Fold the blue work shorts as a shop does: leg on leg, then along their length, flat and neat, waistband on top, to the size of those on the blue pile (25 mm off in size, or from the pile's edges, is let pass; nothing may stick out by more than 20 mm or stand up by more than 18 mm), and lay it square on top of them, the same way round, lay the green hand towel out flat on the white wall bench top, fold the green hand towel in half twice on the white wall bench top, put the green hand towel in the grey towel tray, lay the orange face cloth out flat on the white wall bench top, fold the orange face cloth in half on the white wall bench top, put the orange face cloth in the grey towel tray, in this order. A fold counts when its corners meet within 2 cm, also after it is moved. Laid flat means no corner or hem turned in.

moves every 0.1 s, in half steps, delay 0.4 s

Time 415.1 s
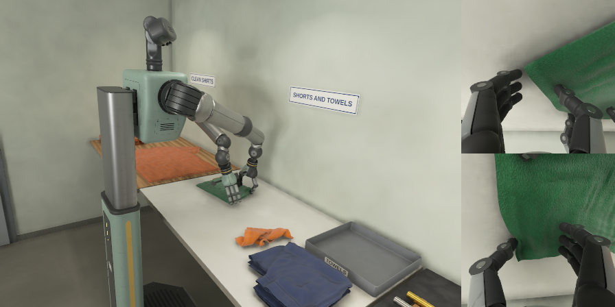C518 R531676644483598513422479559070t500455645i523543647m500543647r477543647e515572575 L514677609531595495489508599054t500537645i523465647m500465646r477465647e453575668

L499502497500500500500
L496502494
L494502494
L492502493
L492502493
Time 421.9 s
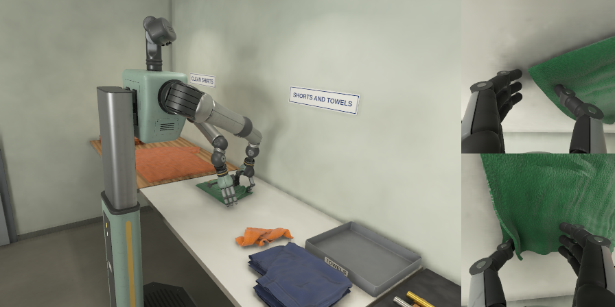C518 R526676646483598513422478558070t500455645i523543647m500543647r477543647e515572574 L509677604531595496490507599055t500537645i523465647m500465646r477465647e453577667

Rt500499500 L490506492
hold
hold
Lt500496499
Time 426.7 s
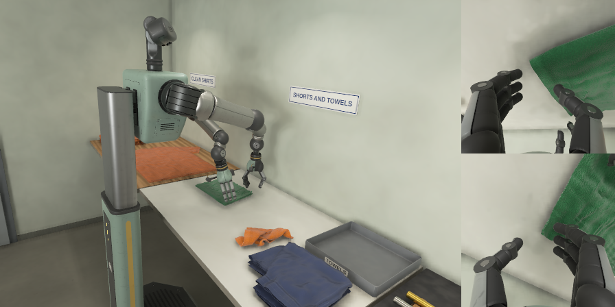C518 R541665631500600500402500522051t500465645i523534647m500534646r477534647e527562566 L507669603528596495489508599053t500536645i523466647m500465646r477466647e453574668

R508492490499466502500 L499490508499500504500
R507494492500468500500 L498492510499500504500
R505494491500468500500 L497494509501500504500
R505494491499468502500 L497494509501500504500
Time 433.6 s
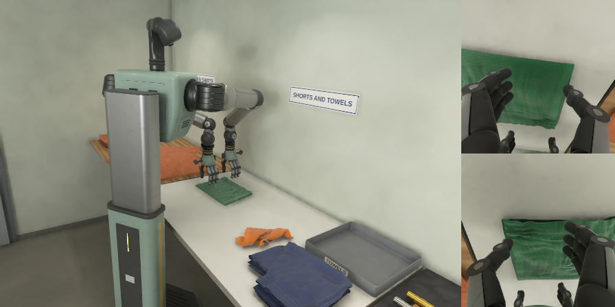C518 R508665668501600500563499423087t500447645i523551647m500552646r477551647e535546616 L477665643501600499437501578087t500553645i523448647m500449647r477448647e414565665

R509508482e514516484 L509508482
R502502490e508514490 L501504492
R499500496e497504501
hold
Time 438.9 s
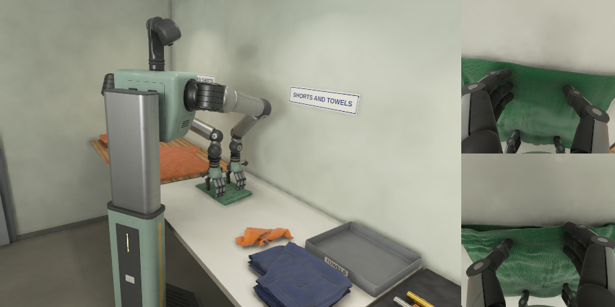C518 R514678658500600500564500423084t500450645i523550647m500551647r477550646e540556609 L485677631501600499437501577082t500550645i523450646m500450646r477450646e423573654

Rt500503500i500495500m500495500r500494500 Lt500498500i500505500m500505500r500505500
Rt500493501i500502500m500501500r500501500 Lt500506500i500499500m500499500r500499500
Rt500485501i500507500m500506500r500506500 Lt500512501i500495500m500494500r500494500
Rt500484501i500508500r500507500 Lt500513501i500494501
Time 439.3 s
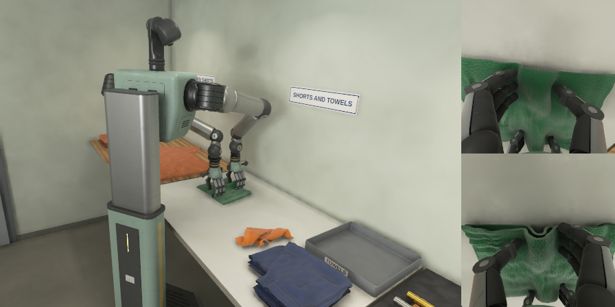C518 R514678658500600500564500423058t500466644i523541647m500542646r477541646e540556609 L486677631501600499437501577060t500536644i523458646m500459646r477458646e423573654

Rt500485501i500507500m500506501r500507501 Lt500512501i500494501m500494501r500494501
Rt500488500i500505500m500505501r500506501 Lt500510501i500495501m500494501r500495501
Rt500491500 Lt500508500i500495500
Rt500499500i500499500m500499500r500499500 Lt500501500i500499500m500499500r500501500
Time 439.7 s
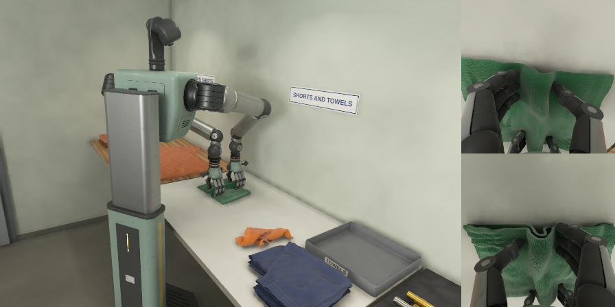C518 R514678658500600499564499423056t500465644i523539647m500539646r477539646e540556609 L485677631501600499437501577058t500537644i523461646m500461646r477461646e423573654

Rt500504500 L496504499t500495500i500502500m500503500r500502500
Rt500512500i500494500m500494500r500495500 Lt500487499i500507500m500506500r500506500
Rt500520498i500491499m500491499r500491499 L496506499t500481498i500510499m500510499r500509499
Rt500522497i500489499m500489499r500489499 Lt500480497i500511499m500511499r500511499
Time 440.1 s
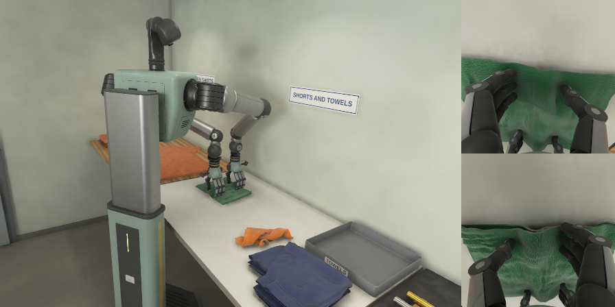C518 R514677659500600500564500423075t500452645i523545647m500545647r477545647e540556609 L485677631501600499437501577074t500548645i523456647m500456647r477456647e423573654

Rt500518497i500489499m500488499r500488499 Li500510499m500510499r500510499
Rt500510499 Lt500492499i500508500m500507500r500507500
Rt500502500i500497500m500496500r500496500 Lt500499500i500503500m500503500r500503500
Rt500492502i500503501m500503501r500503501 Lt500508502i500497501m500497501r500497501
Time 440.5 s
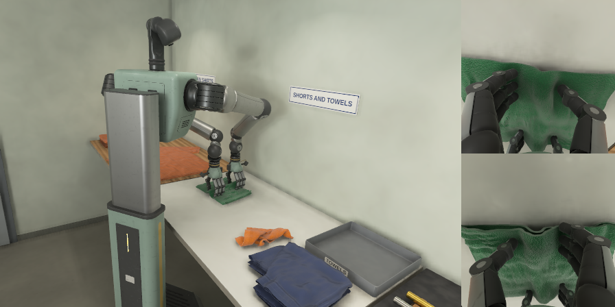C518 R514678658500600500564500423064t500459645i523541646m500541646r477541647e540556609 L485677630501600499437501577062t500539645i523460646m500460646r477460647e423573654

Rt500486502i500507501m500506501r500506501 Lt500512502i500493501m500494501r500494501
Rt500486502i500507501m500507501r500507501 Lt500513502i500493501m500493501r500494501
Rt500487502i500506501m500507501r500507501 Lt500511501i500493501m500493501r500494501
Rt500490501i500504501r500506501 Lt500509501i500494501m500494501r500494501
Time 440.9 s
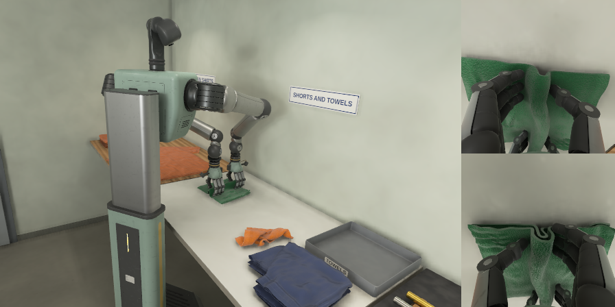C518 R514678658500600499564499423039t500474643i523531645m500532645r477531646e540556609 L485677630501600499437501577041t500527643i523469645m500469646r477468646e423573654

Rt500492501m500504501 Lt500507501i500495501
Rt500499500i500499500m500500501r500500501 Lt500501500i500499500m500500501r500499500
Rt500504500m500498500r500498500 L498506499t500495500i500502500m500502500r500503500
Rt500511498i500495499m500495499r500494499 Lt500489498i500505499m500505499r500506499
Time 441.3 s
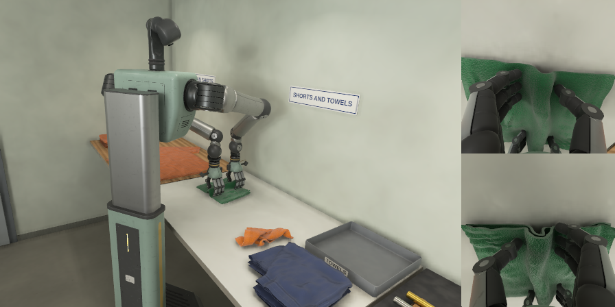C518 R514678659500600499564499423058t500462645i523538647m500537646r477537646e540556609 L485677631501600499437501577058t500539645i523463646m500463646r477463647e423573654

Rt500518497i500492499m500492499r500491499 Lt500483497i500508499m500508499r500509499
Rt500520496i500490498m500490499r500490498 Lt500481497i500510499m500510499r500510499
Ri500491499m500491499r500491499 Li500509499m500509499r500509499
R497504497t500507500i500493500m500493500r500493500 Lt500493500i500507500m500507500r500507500
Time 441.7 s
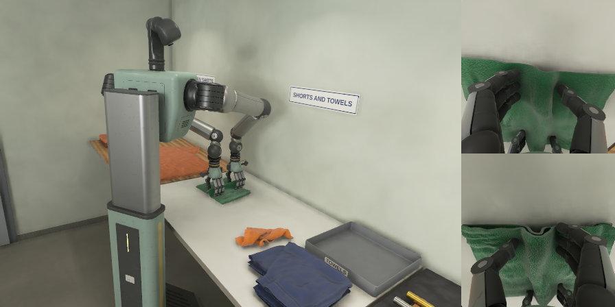C518 R514677658500600500564499423058t500461645i523537647m500537646r477537647e540556609 L485677631501600499437501578058t500539645i523463646m500463646r477463647e423573654

Rt500501501 Lt500498500m500505500
R496504499t500498502m500497501 Lt500501502i500503501
Rr500497501 L496506501t500502502m500502501
Rt500497502r500498501
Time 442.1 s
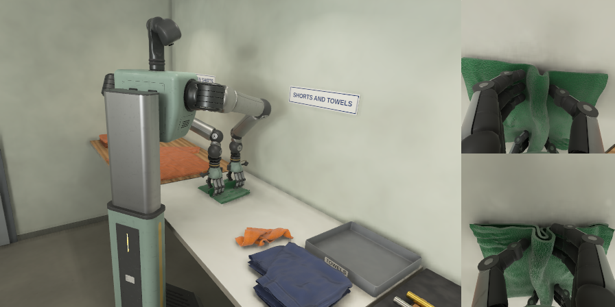C518 R514678658500600499564499423033t500478642i523528645m500529645r477528645e540556609 L486677630501600499437501577034t500523642i523472645m500472645r477472645e423573654

Rt500496502i500501501m500500501r500500501 Lt500504501i500499501m500499501r500500501
Rt500493502i500503501m500502501r500503501 Lt500506501i500497501m500497501r500497501
Rt500492501i500504500m500504500r500504500 Lt500508501i500495501m500495501r500495501
Rt500492501i500504500m500504500r500504500 Lt500508501i500495501m500495501r500495501
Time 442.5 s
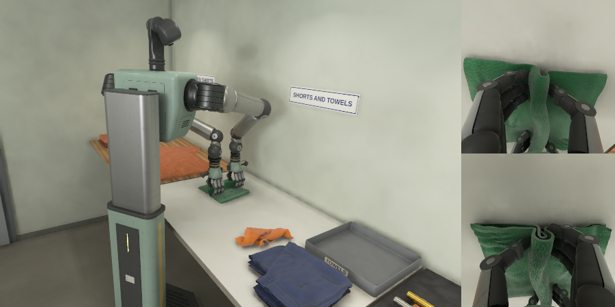C518 R514678658501600499564499423031t500477643i523525646m500526646r477525646e539556609 L486677630501600499437501577030t500523644i523475646m500475646r477475646e423573654

Rt500492501i500504500r500504500 L496506501t500508501i500495501m500494501r500494501
R499504496t500493501m500503501 Lt500507501i500495501
Rt500493501i500503501m500503501r500504501 Lt500506501i500495501m500495501r500495501
R499506496t500498501i500500501m500500501r500500501 Lt500501501i500498501m500499501r500499501
Rt500502500i500499500r500499500 L496504499t500497500i500501500m500501500r500501500
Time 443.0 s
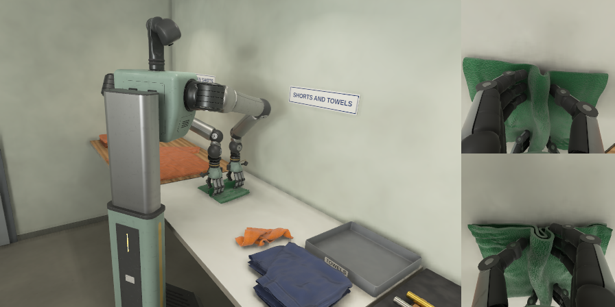C518 R514678659500600499564499423038t500472644i523528646m500528646r477528646e539556610 L485677631501600499437501577037t500527644i523473646m500473646r477473646e423573654

Rt500508499i500496500m500497500r500497500 Lt500493499i500503500m500504500r500504500
Rt500513497i500494499m500495499r500495499 Lt500489498i500505499m500505499r500505499
R499504497m500495499r500494499 Lt500491498
R499504497i500496499 L496506501t500495499
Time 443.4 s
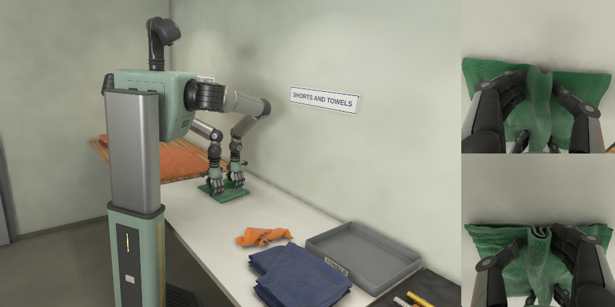C518 R514678658500600500564500423043t500468645i523530647m500529646r477529646e540556609 L485677631501600499437501577043t500532645i523472646m500471646r477471647e423573654

Rt500502500m500497500r500497500 Lt500499500i500502500m500502500r500502500
Rt500499501i500499500 Lt500501501i500501501
Rt500497502m500499501 Lt500502501m500501501
Ri500500501r500500501
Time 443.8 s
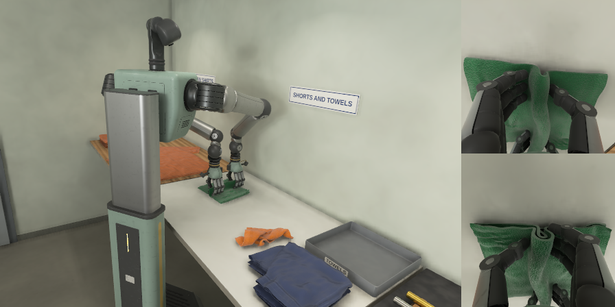C518 R514678658500600499564499423029t500478643i523525646m500525645r477525646e540556609 L485677630500600499437501577031t500523643i523475645m500475646r477475646e423573654

Rr500499501 Lt500501501
Rt500502500i500498500m500497500r500497500 Lt500497500i500503500m500503500r500503500
Rt500505499i500496500m500496500r500496500 Lt500493498i500505499m500505499r500505499
Ri500496499 L496504501
Rt500506499i500496500m500496500r500496500 Lt500493498i500505499m500505499r500505499
Rt500508498i500495499m500494499r500495499 Lt500492498i500505499m500505499r500505499
R499502497t500508498i500495499m500494499r500494499 Lr500505500
Rt500508498i500495499m500493499r500494499 Lt500493499i500504500m500505500r500505500
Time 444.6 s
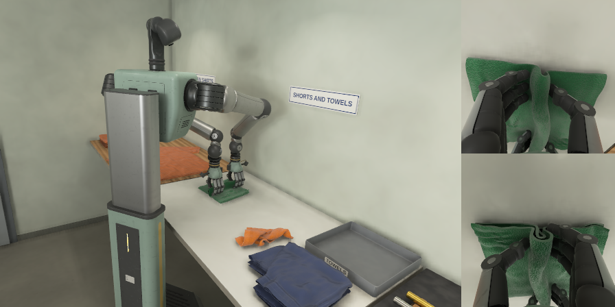C518 R514678658500600499564499423026t500479643i523523646m500523646r477522646e540556609 L485677630501600499437501577026t500522644i523478646m500478646r477478646e423573654

Rt500507498i500495499m500494499r500495499 L496504501t500495499i500504500m500505500r500504500
R496502499t500505499 Lt500495499i500504500r500504500
Rt500502500i500498500m500496500 Lt500497500
R496504499t500500501m500497500r500499500 Lt500499500i500501500m500503500r500501500
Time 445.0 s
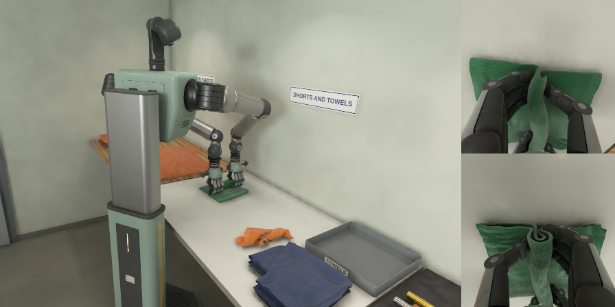C518 R514678658500600499564499423015t500486642i523518645m500519645r477517645e540556609 L485677630500600499437501577014t500514642i523484644m500483645r477484645e423573654

Rt500501500r500498500 Lr500501500
Rt500505499i500497500m500495499r500496500 Lt500497499i500502500m500504499r500502500
Rt500506498m500494499 Lt500495499i500503500m500505499r500503500
Rt500508497i500496499r500495499 Lt500493498i500504500m500506499r500504499
R499502497t500508497i500496499m500493499r500495499 Lt500492497i500504499r500504499
Ri500496499m500493498r500495499 Li500504499m500507499r500505499
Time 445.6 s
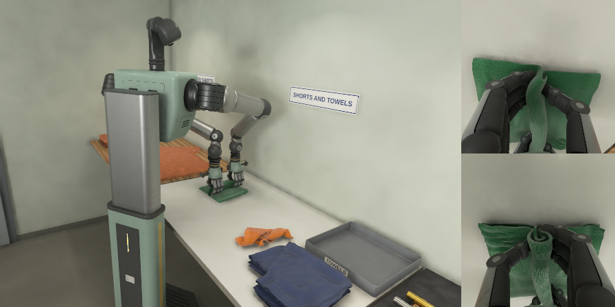C518 R514678658500600499564499423011t500488643i523515645m500517646r477515645e540556609 L485677630501600499437501577011t500513642i523486645m500485646r477486645e423573654

Rt500508497i500496499 Lt500492497i500504499m500507498
Rm500493498r500495499
Li500504499
R496504499i500496499
Rt500509497 Lm500507498
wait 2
R499502497m500492498r500495498 L496504501502498501500
R499500497502500501500 L496502501
R499498497 L497500501i500504499r500504499
R498494499t500509496i500496499 L497496501
R498490499 L496492501
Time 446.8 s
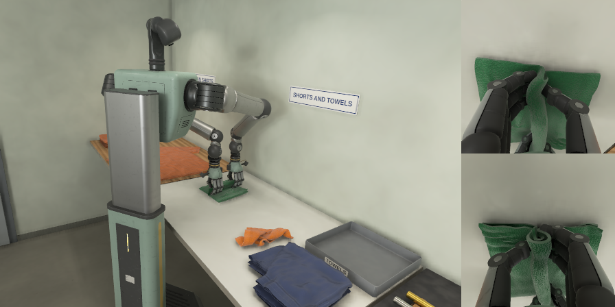C518 R514678658500600499564499423009t500489643i523512645m500516646r477512646e540556609 L485677630501600499437501577009t500512643i523489645m500486646r477489645e423573654

R498486499 L496490501t500491497
R498484499r500496499 L496486499
R497482497 L497480497m500508498
R497478497 L499478497i500504499r500504499
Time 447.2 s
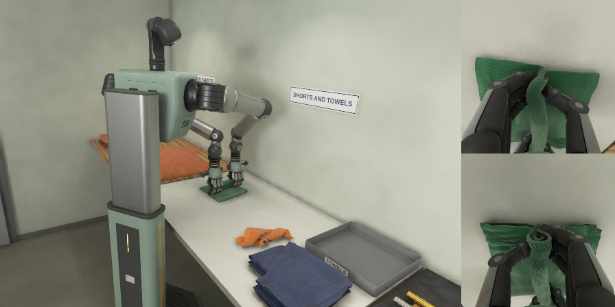C518 R514677658500600500564500423009t500489643i523512645m500515646r477511645e541555609 L485677631500600500436500577009t500512643i523489645m500486646r477489645e423573654

R498476499m500492498 L498476499
R498474499 L498474499t500491496r500505498
R498472499t500510496 L496474499t500490496i500505498m500509497
R498470499i500496499r500496499 L498472499
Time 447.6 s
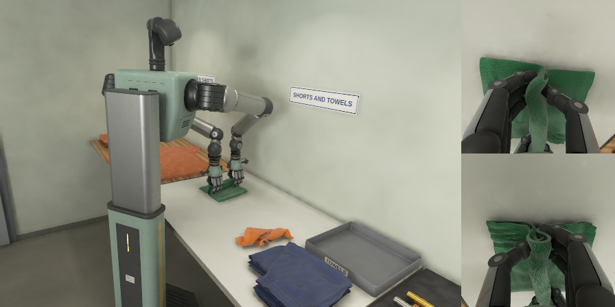C518 R514674658500600500564500423009t500489643i523511645m500515646r477511645e542554608 L485674631500600500436500577009t500512643i523489645m500485646r477489646e423572655

R496468499 L498468499e508474507
R499468497 L498468499e512462509
R499468497m500491497 L496468499e507466509
R498466499500502500500 L496468499e505466508
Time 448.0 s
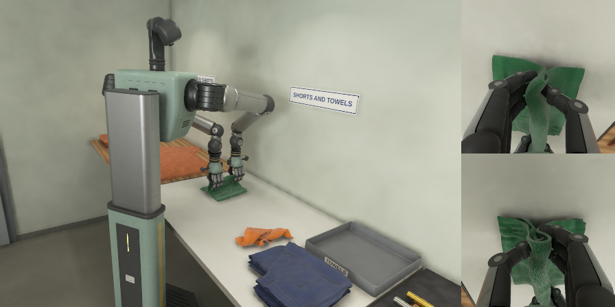C518 R514669658500600500564500423009t500489643i523511645m500515646r477510645e543551607 L485669631500600500436500577009t500512643i523490645m500485647r477490646e423569657

R497464501 L497466501e508460507
R499464502500504500500 L496464505500502500500e504466508
R499464502500506500500 L495462507500506500500e499474508
R501464503500506500500 L496462511500508500500
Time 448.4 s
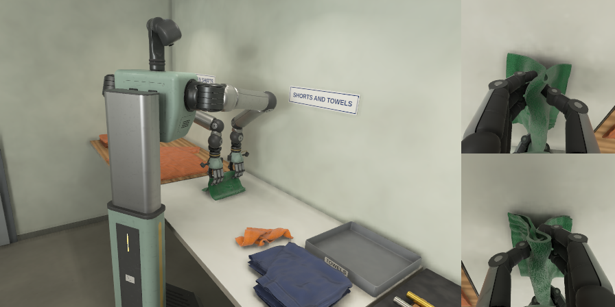C518 R514662658500600500564500423009t500489643i523510646m500515647r477510645e545547606 L485662631500600500436500577009t500512643i523490645m500485647r477490645e424563659

R502466505500508500500 L493466512500508500500e492486510
R502472505498510499500 L495472515500510500500e490492509
R504476508500512500500 L494478517500510500500
R504484506500510500500 L493484519500510500500
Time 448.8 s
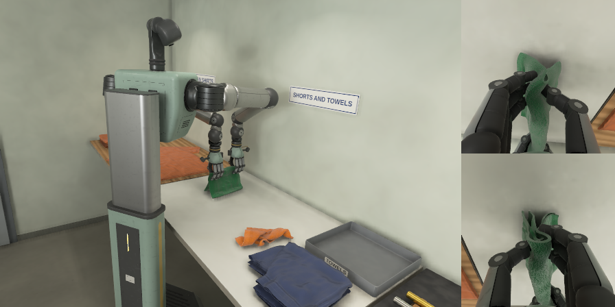C518 R515655659500600500561501421009t500489643i523510646m500515647r477510645e546542605 L485655632500600500438500578009t500512643i523490645m500485647r477490645e424555661

R503490503500512500500 L493490519500512500500
R502492505500512500500 L495492519500514500500
R504492506501514498500 L494492521500514500500
R504492506501516498500t500510496 L494494523500514500500
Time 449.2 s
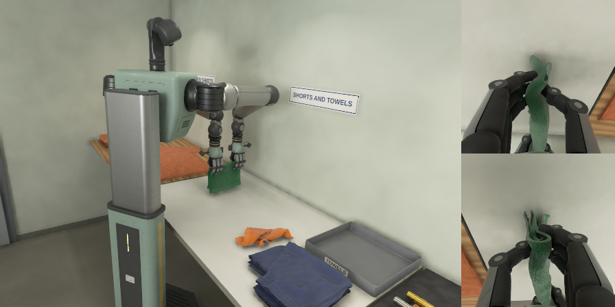C518 R516648660500600500556500417009t500489643i523510646m500515647r477510645e547539604 L484649635500600500443500582009t500512643i523490645m500485647r477490645e422552663

R504492506500516500500 L492494527500516500500
R504494506500518500500 L492494529500518500500
R504494508500520500500 L492494529502520501500
R504494508500520500500r500496499 L493494531502520501500
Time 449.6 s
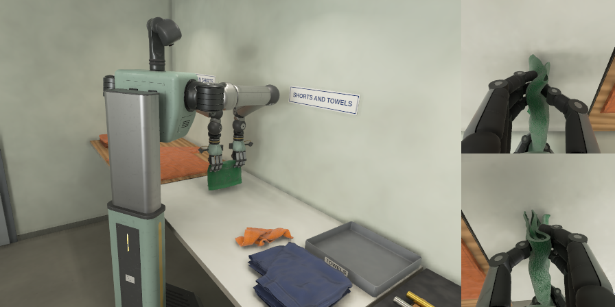C518 R517647662500600500548500412008t500489643i523510645m500515647r477510645e547539604 L484647640500600500452500588009t500512643i523490645m500485647r477490645e420550665

R502494505500520500500 L492494533500520500500
R502494505500522500500 L493494536500522500500i500504499
R504494508501524498500i500496499 L495494538500524500500
R504494508501526498500r500496498 L494494540500524500500
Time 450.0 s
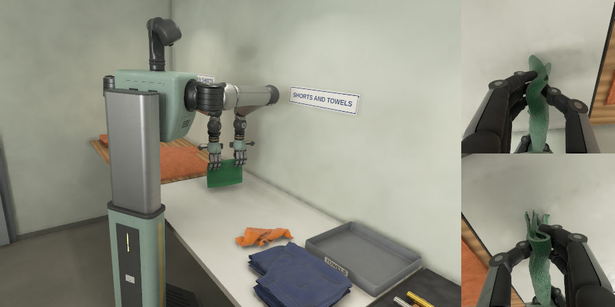C518 R519646663500600500535500406008t500489643i523510645m500515647r477510645e547539604 L483646646500600500464500593009t500512643i523490645m500485647r477490645e418548666

R502496507500526500500t500510496m500490497 L494496540500526500500
R500496506500526500500 L495496543500526500500
R500496506500528500500 L496496545501528498500
R500496506500528500500 L497496544501528498500
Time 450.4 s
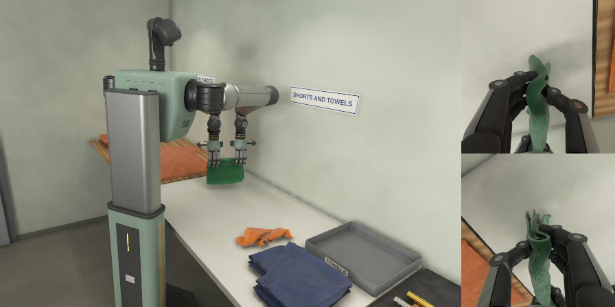C518 R520645665500600500517500401008t500489643i523510645m500515647r477510646e546540605 L482645656500600500483500598009t500512643i523490646m500485647r477490645e416544668

R497496508503526499500r500495499 L498496542502526501500
R495496507503524499500 L499496538502524501500
R496496505500522500500 L500496534500522500500
R496496505500520500500r500495498 L499498532500520500500
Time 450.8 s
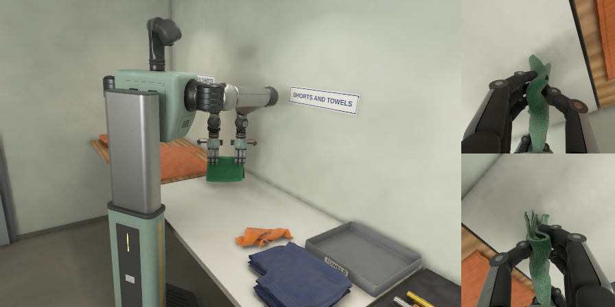C518 R521644667500600500499500400008t500490643i523509646m500515647r477510645e546541605 L482645665500600500501500600009t500511643i523490646m500485647r477490645e415542669

R497498503500518500500t500511496 L498498529500518500500
R497498503500516500500 L499498525500516500500i500504498
R497498503500514500500m500489497 L499496521501514498500
R496498501500512500500i500496498 L498498516503512499500
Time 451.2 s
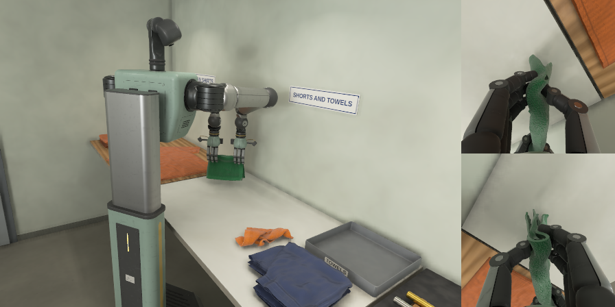C518 R521644669500600500480500402008t500490643i523509646m500515647r477509646e545542606 L482644673500600500519500598009t500511643i523490646m500485647r477490645e415540669

R496498501501508498500t500511495r500495498 L498498512502508501500
R497498501501506498500m500488496 L498498506500506500500
R498498499500504500500 L499498504
L497498503500502500500
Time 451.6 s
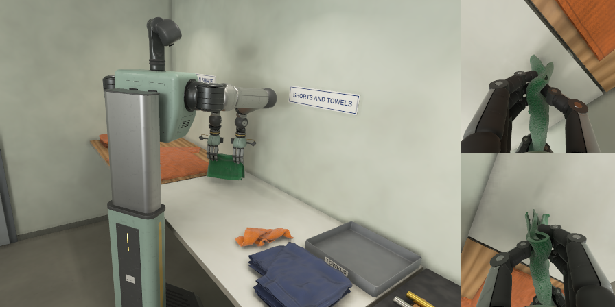C518 R521644670500600500467500405008t500490644i523509646m500516647r477509646e545543607 L483644680500600500532500595009t500511643i523490645m500485647r477490645e417540668

hold
hold
hold
hold
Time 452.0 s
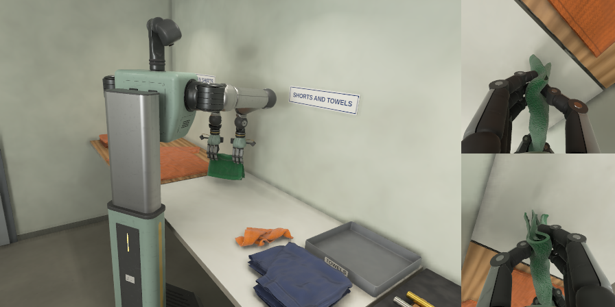C518 R520644670500600500464500407008t500490644i523509645m500516648r477509646e544544607 L483644681500600500535500594009t500511643i523490645m500485647r477490645e417540668

L494498498
hold
hold
hold
hold
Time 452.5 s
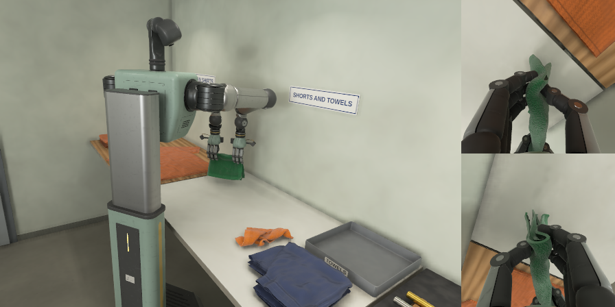C518 R520644670500600500464500407008t500490644i523509645m500516648r477509646e544544607 L483644682500600500536500593009t500511643i523490645m500485647r477490645e417539667

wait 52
R496496499503502499500 L496498499503500499500
R496496499505502498500 L499498497505500498500
R497498497510500495500 L498498495510500497500
R496500494515500493500 L496498492515502495500
R495500492518500492500e519498477 L496498492520500492500
R495500492522500493500e519500477 L495500492520500490500
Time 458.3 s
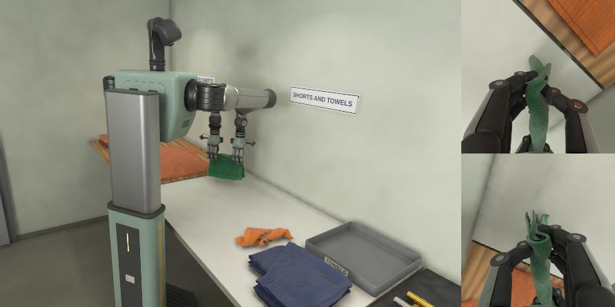C518 R520644670500600501463502407008t500490644i523509645m500516648r477509646e545544607 L483644682500600502536498593009t500511643i523490645m500485647r477490645e417539668

R494502494522500493500 L495502492520500490500
R495504492522500493500 L495502492520500490500
R495504492522500491500r500495498 L495504492522500493500e505496498
R495504492520500490500 L495504490522500493500
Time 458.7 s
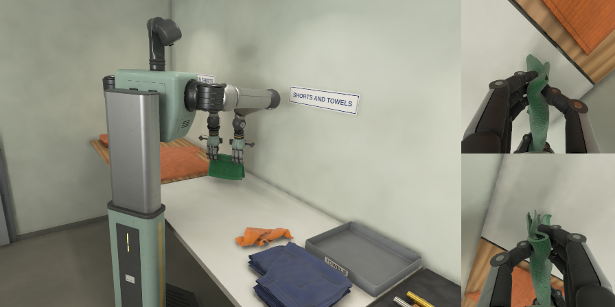C518 R520644670506599513464514408008t500490644i523509645m500515647r477509646e548543603 L483644681505599514535485592009t500512643i523491645m500486647r477490645e415538669

R495506490520500492500 L496504488522500491500
R495506490522500493500 L493506491520500492500
R493506491520498492500 L493506491517500493500
R495504492515500495500 L495506492515500495500
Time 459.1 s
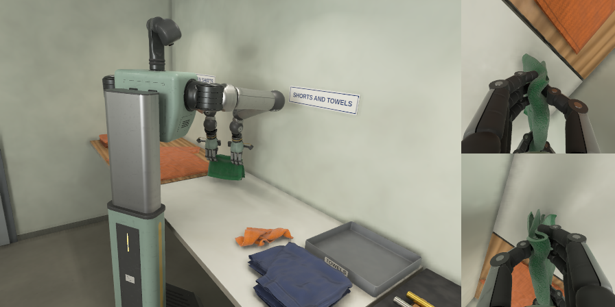C518 R519645669512595529465531412008t500490644i523508645m500515647r477509646e553545597 L483646680511595529534469589009t500512644i523491645m500486646r477491645e413537670

R494502494510500497500 L496504494510500495500
R496502494508500496500 L496502494508500496500
R497500497
hold
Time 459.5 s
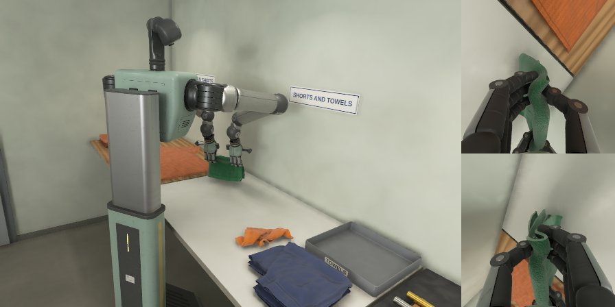C518 R519647667517589542468546417008t500490644i523508645m500515647r477508646e556547591 L482647678516589543532455583009t500512644i523491645m500486646r477491645e414538669

hold
hold
hold
hold
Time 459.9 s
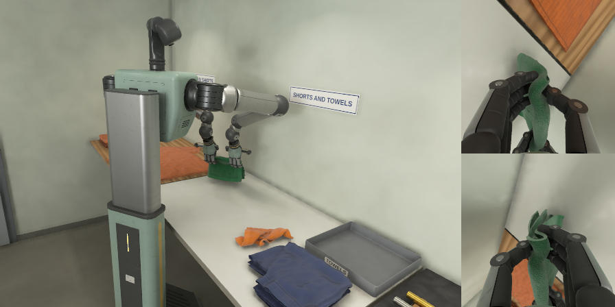C518 R519648667519587546468550419008t500489644i523508645m500515647r477508646e556549590 L482648677518587546531450581009t500512644i523491645m500486646r477491645e416539669

hold
hold
hold
hold
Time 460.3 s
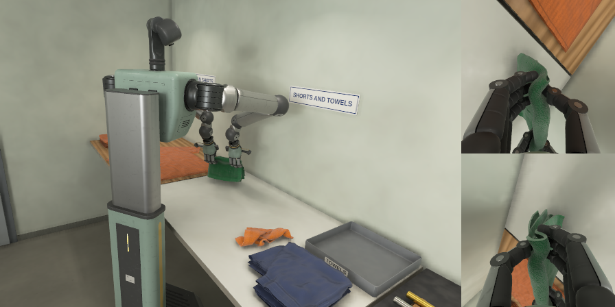C518 R519647667518587546468550419008t500489644i523508645m500515647r477508646e556549590 L482648678518587546531450581009t500512644i523491645m500486646r477491645e416539669

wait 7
R497500497 L497498497
R496500494502498501500 L498500495500502500500
R495502490 L495502490503502499500
R493504485 L493504485
R490506480503500499500 L490506480503500499500
R489508477 L488508474503500499500
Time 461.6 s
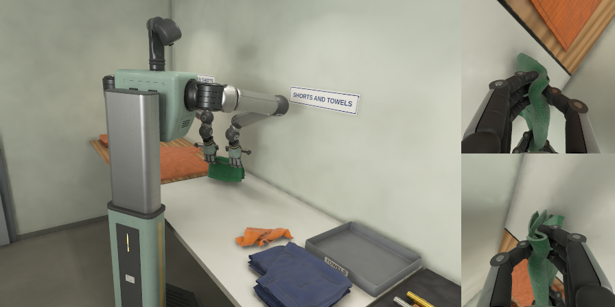C518 R518648666518587547469550419008t500489644i523508645m500515647r477508646e557549589 L482648677518587546531451581009t500512644i523491645m500486646r477491645e416539669

R487510472503500499500 L487510472503500499500
R486512469503500499500 L486514467503500499500
R486516467503500499500 L486516467
R486518467e502508494 L486518469
